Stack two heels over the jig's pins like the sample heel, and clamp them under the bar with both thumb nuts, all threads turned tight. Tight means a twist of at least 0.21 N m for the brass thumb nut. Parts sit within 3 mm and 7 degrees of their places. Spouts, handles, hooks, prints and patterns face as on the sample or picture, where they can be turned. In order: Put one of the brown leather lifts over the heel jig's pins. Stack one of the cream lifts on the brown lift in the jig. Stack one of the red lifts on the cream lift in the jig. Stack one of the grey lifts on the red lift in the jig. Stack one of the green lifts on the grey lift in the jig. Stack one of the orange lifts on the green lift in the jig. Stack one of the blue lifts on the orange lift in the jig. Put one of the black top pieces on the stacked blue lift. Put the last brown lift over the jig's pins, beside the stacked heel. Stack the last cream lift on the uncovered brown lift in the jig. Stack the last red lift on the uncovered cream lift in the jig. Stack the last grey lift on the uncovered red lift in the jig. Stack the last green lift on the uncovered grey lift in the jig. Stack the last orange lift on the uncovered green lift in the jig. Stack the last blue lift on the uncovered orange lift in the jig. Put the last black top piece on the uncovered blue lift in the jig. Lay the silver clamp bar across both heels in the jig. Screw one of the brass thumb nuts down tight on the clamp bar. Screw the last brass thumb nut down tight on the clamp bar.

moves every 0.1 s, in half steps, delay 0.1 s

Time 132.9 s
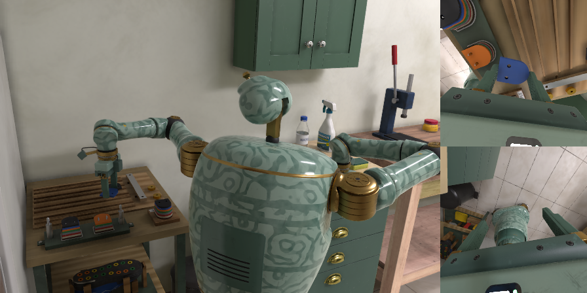C520 R605667558500600500587500451110e656603507 L406658551500600501508499600058e454613603

L492512424500436500500
L494526436498454501500
L497534457498474501500
L497536476
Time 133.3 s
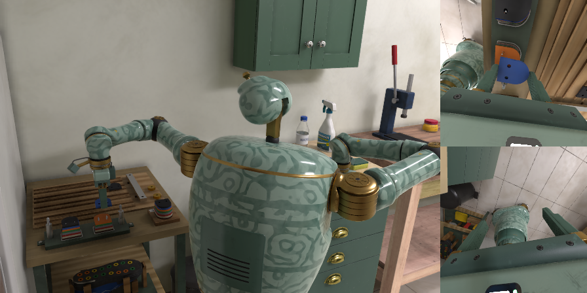C520 R605667558500600500587500451110e656603507 L405660535500600501462499593058e441612596

L499524490
hold
hold
hold
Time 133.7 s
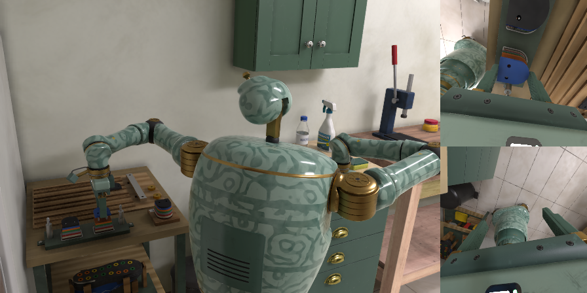C520 R605667558500600500587500451110e656603507 L404665532500600500458500591058e439614595

L499506498
L499514498
L502516499
L502516499
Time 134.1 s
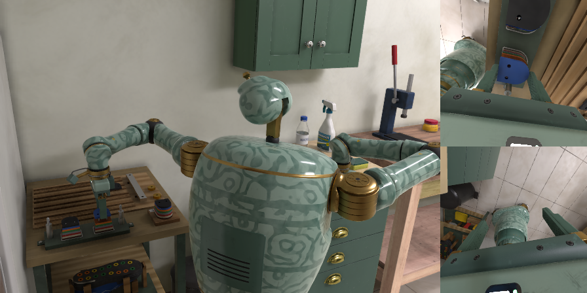C520 R605667558500600500587500451110e656603507 L404667532500600500458500591058e439614595

L500516500
L500514500
L500508500
hold
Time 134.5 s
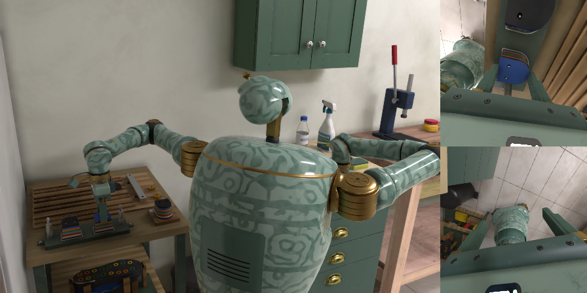C520 R605667558500600500587500451110e656603507 L405670532500600500458500591058e439615595

hold
hold
L499500498499500498510
L499500498499500498509
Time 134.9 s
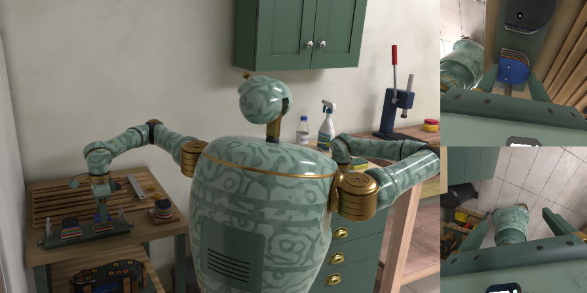C520 R605667558500600500587500451110e656603507 L405670532500600500458500591061e439615595

L500500500500500500500
hold
L500482500
L500452500
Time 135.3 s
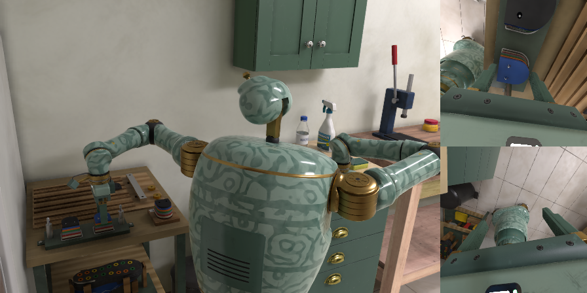C520 R605667558500600500587500451110e656603507 L405670532500600500458500591067e439615595

L496438520500512500500
L492444555500534500500
L488468587500552500500
L487496604502560499500e568506536
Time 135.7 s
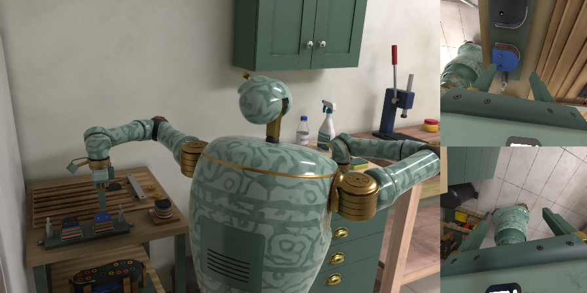C520 R605667558500600500587500451110e656603507 L403659539500600500473500596067e443612597

L486514608502564499500
L484520609500566500500
L485520611500566500500
L485520611502566499500
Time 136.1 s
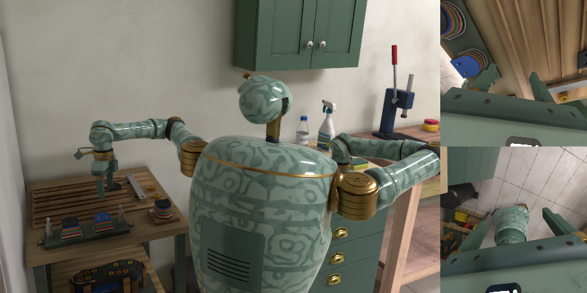C520 R605667558500600500587500451110e656603507 L401662562500600499520501598067e457614604

L485520611502566499500
L485520611503566500500
L484518612503564500500
L485518611503564500500
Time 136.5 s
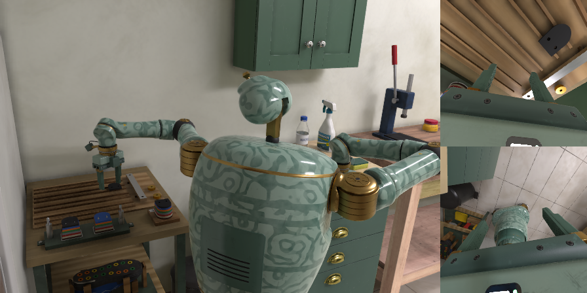C520 R605667558500600500587500451110e656603507 L398666586500600499563500577067e466617607

L486518603503560500500
L487516588501554502500
L490510562501538502500
L494504529
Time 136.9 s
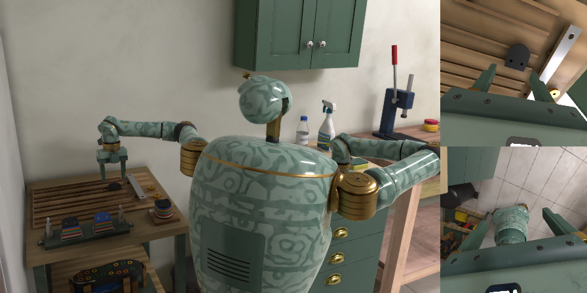C520 R605667558500600500587500451110e656603507 L396669606500600499589500545067e467619607

hold
hold
L499498498500500500500
hold
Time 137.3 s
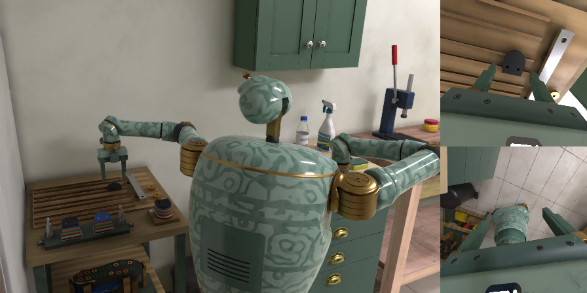C520 R605667558500600500587500451110e656603507 L395670608500600500591500542067e467619607

hold
L500520497500500500495e499520498
L499540498
L499546498
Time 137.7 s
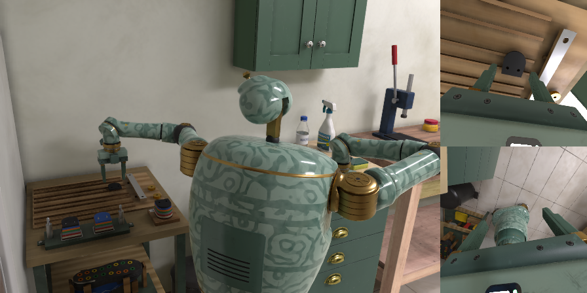C520 R605667558500600500587500451110e656603507 L395672608500600499591500542062e467621607

L499538498
L499522498
hold
hold
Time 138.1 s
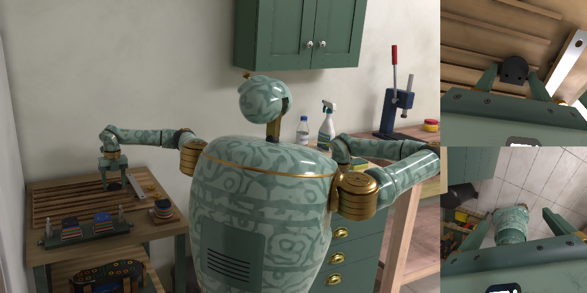C520 R605667558500600500587500451110e656603507 L395679608500600499591500542062e467626606

L500498500500502500484
hold
hold
hold
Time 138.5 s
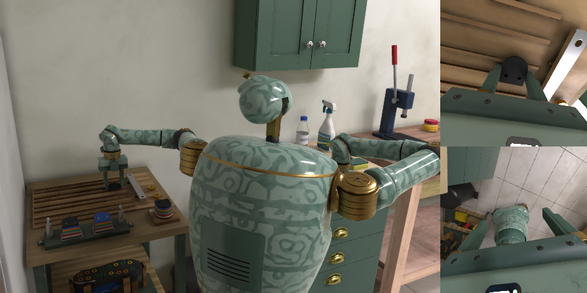C520 R605667558500600500587500451110e656603507 L395679608500600499591500541049e467626606

hold
hold
L500478497
L502456493
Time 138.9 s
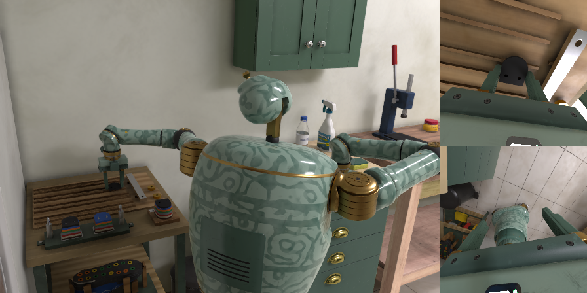C520 R605667558500600500587500451110e656603507 L395679608500600499591500541049e467626606

L505442469
L508440442
L510454420
L512472404
